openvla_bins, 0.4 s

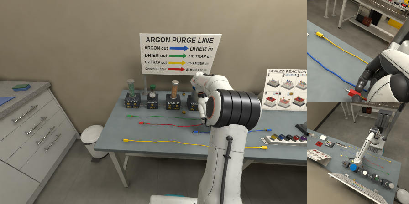R 371 141 733, 25 75 62, 10 61 -78, 0, tips 25 50 155, 27 77 157, 9 62 97, -14 59 87, -31 57 79. Base. Camera 1442, 0 -79 -62

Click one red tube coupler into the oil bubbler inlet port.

141 115 124 128 87 95 0 128 130 127 129 126 126 128 128 127 128 129 126 129 129 128 128 128 128
